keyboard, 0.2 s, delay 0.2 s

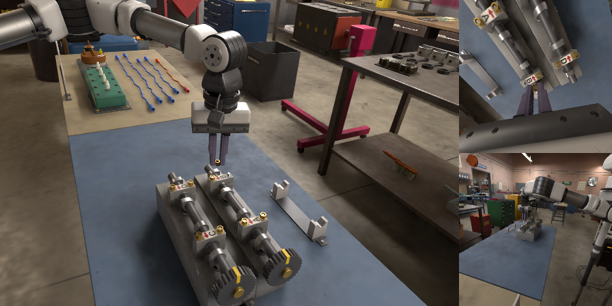R -3 374 582, -1 100 0, -99 -1 -15, 9. Base. Camera 530, 3 52 85, 100 -6 0

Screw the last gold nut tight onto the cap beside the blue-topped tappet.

> d4 q2 x9
